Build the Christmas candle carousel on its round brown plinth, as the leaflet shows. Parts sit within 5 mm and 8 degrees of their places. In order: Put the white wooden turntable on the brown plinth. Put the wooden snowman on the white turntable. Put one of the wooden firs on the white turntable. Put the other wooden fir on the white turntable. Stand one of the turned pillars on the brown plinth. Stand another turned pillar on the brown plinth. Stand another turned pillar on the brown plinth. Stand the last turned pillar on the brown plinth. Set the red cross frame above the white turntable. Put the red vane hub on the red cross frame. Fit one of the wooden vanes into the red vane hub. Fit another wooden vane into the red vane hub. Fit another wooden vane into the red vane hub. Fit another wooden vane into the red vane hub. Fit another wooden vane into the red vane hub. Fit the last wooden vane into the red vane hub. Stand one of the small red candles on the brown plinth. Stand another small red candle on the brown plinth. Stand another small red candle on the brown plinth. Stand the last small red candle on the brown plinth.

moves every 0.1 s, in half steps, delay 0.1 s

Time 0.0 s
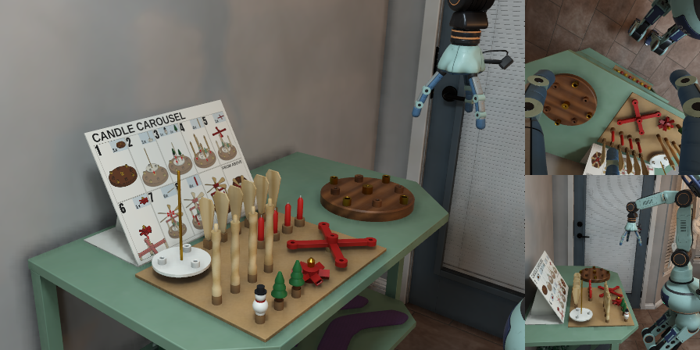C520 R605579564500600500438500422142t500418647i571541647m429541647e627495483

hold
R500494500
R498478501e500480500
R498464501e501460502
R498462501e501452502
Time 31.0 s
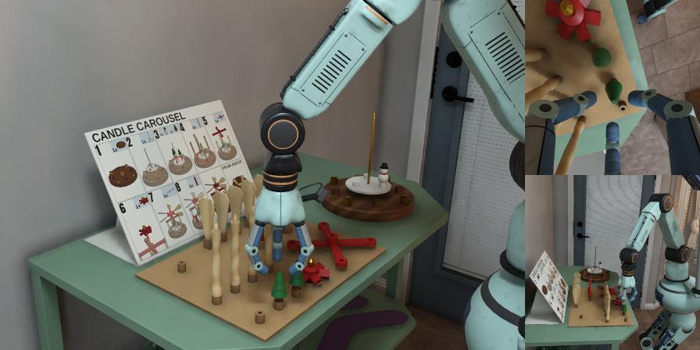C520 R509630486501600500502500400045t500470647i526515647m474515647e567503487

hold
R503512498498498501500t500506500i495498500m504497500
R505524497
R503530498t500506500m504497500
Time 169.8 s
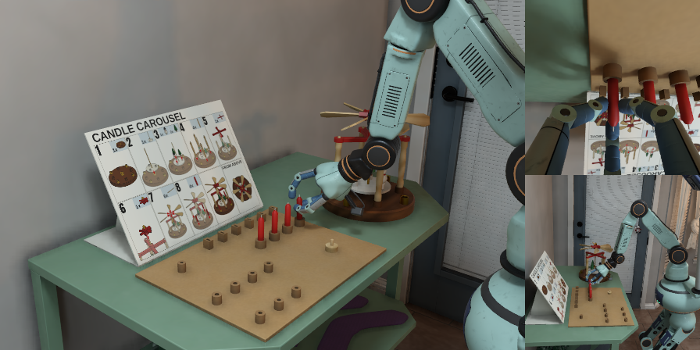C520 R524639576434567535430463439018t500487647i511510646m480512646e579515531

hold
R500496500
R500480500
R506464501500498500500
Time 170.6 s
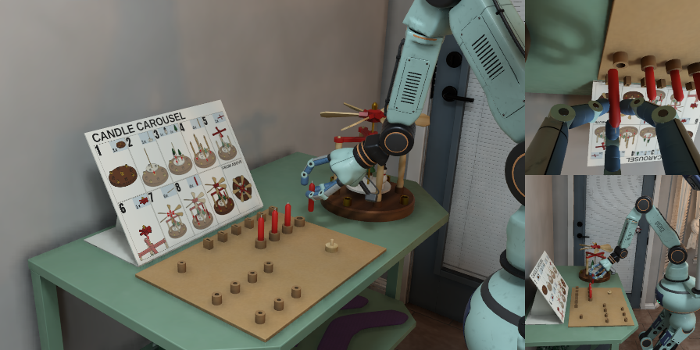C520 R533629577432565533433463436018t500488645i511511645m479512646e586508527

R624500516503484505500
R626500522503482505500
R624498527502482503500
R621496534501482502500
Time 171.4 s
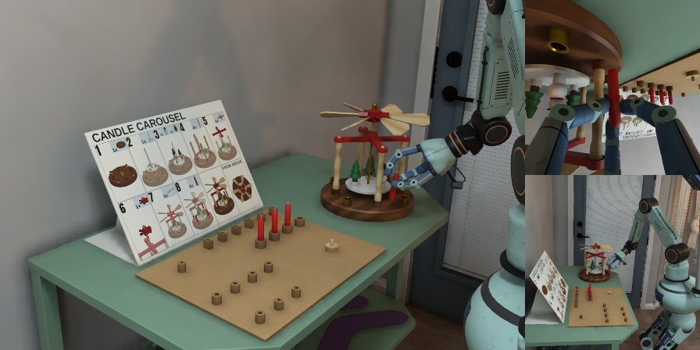C520 R586627590422561515454461420018t500488645i511511645m479512646e619512542

R590486582501478497500
R576488596501478497500
R548490609501480497500
R524492623500482496500
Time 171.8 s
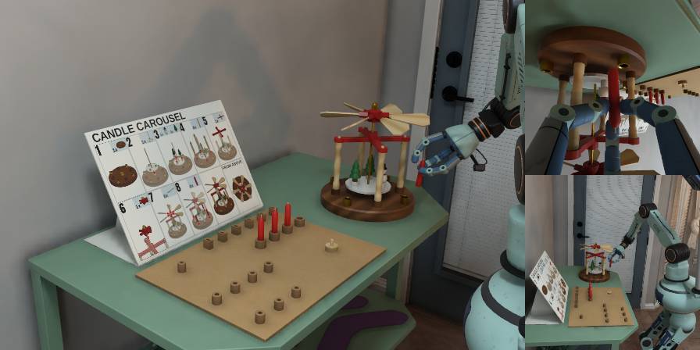C520 R604624609421562502468462414018t500488645i511511645m479512646e631521550

R491494624500484496500
R467498619500486496500
R438508589501492497500
R420514561502496499500
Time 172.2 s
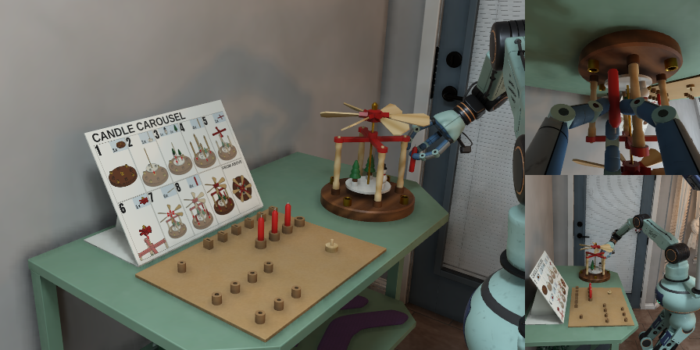C520 R602624634424565491477461411018t500488645i511511645m479512646e632542562

R427514530
R449512509
R474508500
R490502499500500500500
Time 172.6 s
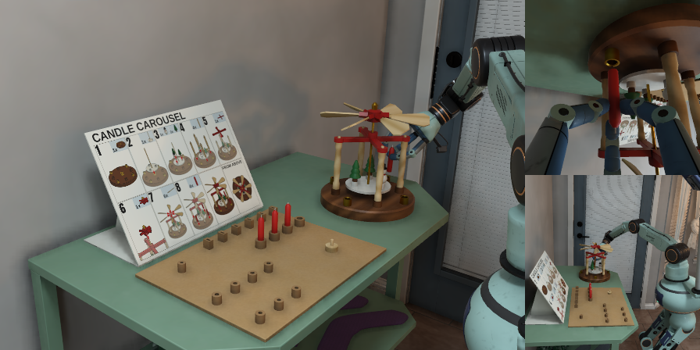C520 R589627639425565491478462410018t500488645i511511645m479512646e626551566

hold
hold
R498510501498500501500
R498518504494500502500
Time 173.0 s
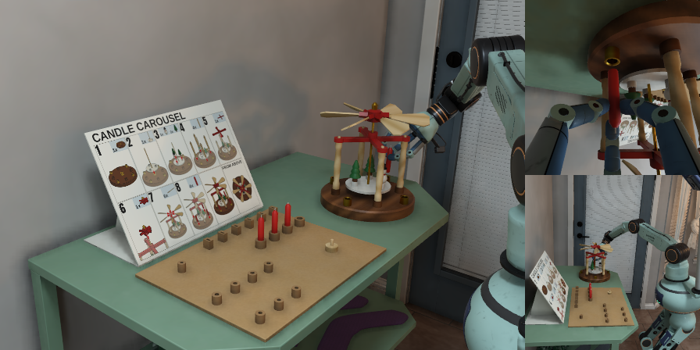C520 R588627639425565490478461410018t500488645i511511645m479512646e625552567

R498522504
R499520503498500501500
R498518501
R500516500
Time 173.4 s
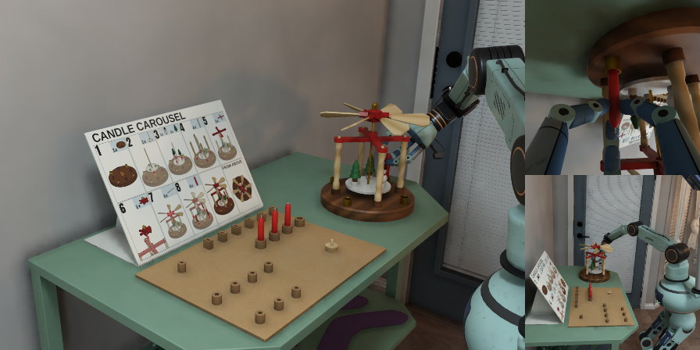C520 R588632640424564489478459411018t500488645i510511645m479512646e626557568

R500516500
R501514502
R500512500
R500510500
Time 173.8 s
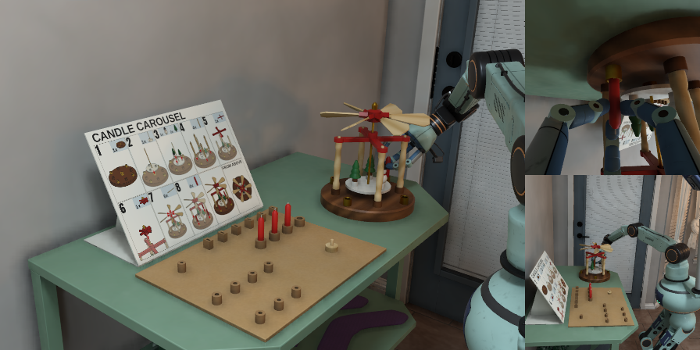C520 R588634640424564489478459411018t500489645i510512645m479512646e626559568

R498508501
hold
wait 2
R500500500t500499501i498495498
R500498500t500499500i499500500
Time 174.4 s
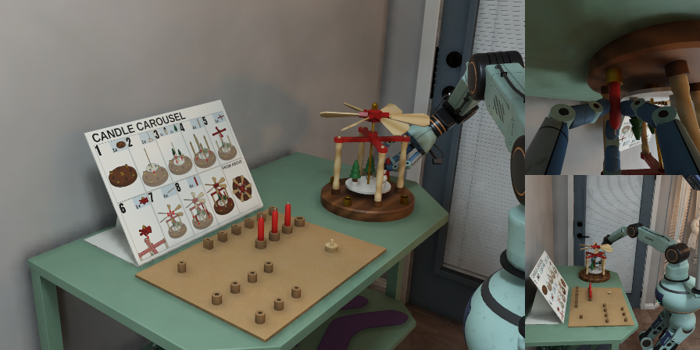C520 R588635640424564489478459411018t500489645i510512645m479512646e626559569

R500498500t500498500i502501500m498501500
Rt500497499i504502500m496502500
Rt500491500i507502500m496502500
Rt500490501i508500501m500501500
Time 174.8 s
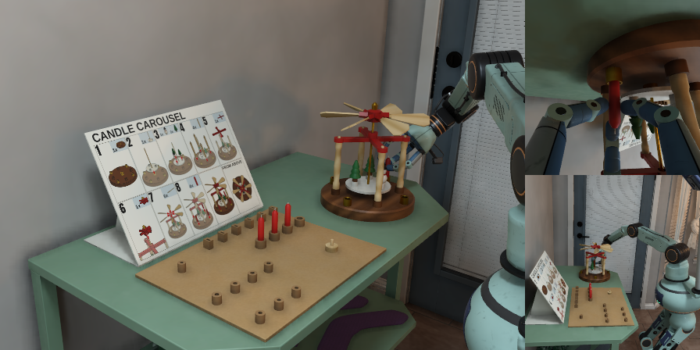C520 R588635640424564489478459411024t500485645i512513645m477513646e626559569

R502496499m503499500
R513484501i504498501
R527470502
R550456492500502500500
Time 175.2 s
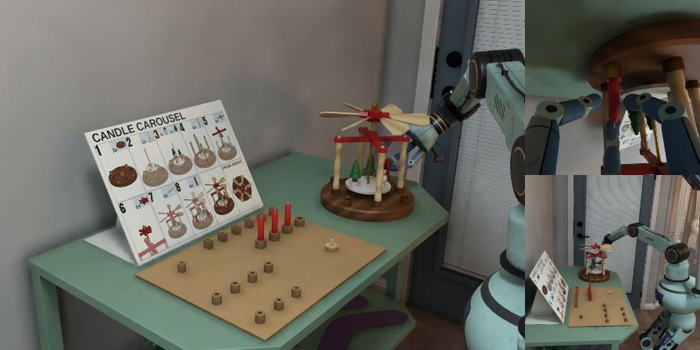C520 R590632640424564489478459411032t500477646i519512646m479512646e626558568

R564452474i501500500
R566472436501504502500
R557498400501508502500
R531510378500512500500
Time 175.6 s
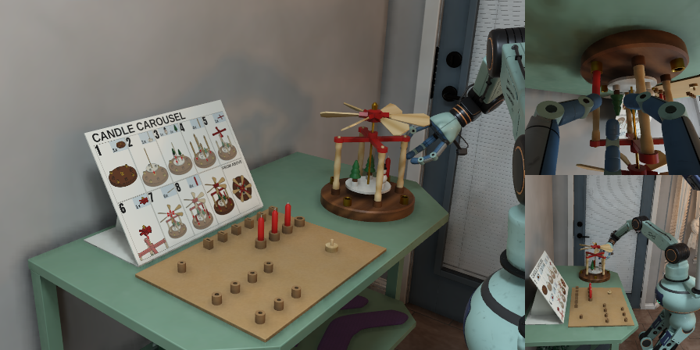C520 R604626628423563493475459412032t500476646i520512646m479512646e633540561

R505512371500514500500
R471510376502516499500
R442510387501516497500
R417508399500516496500
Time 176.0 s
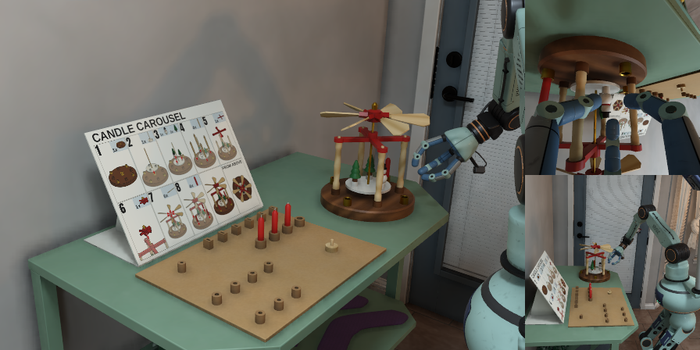C520 R602628605423563502465461415032t500476646i521512646m479512646e631524552

R398506411498518497500
R392504424498516497500
R388502429500516496500
R384500434500516496500
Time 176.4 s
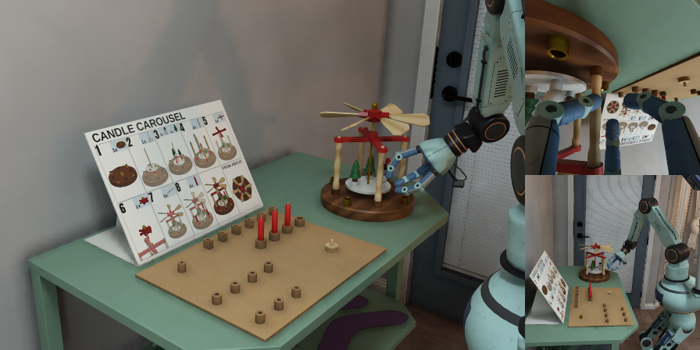C520 R577629584426566513452462421032t500476646i521512646m479512646e615510539

R382500438498516494500
R380498446498516494500
R377498448498514494500
R374498452498514494500
